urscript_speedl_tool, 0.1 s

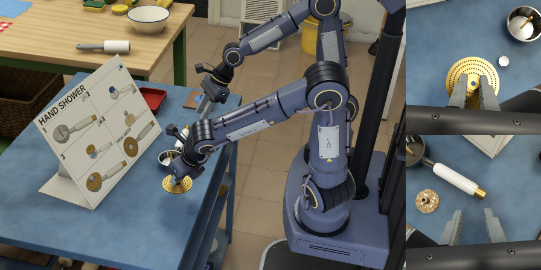R 7 952 1435, -44 88 -18, -37 0 93, 32. L -60 944 1092, -34 89 32, 68 0 73, 17. Base. Camera 1030, 1 59 81, 100 -1 0

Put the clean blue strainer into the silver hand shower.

speedl(in_tool([-0.066, 0.201, -0.033, -0.23, 0.00, 0.39]), a=5) # right
rq_move(182) # right
speedl(in_tool([0.003, 0.003, 0.001, 0.00, 0.00, 0.00]), a=5) # left
rq_move(255) # left
set_base([0.000, 0.000, 0.00])
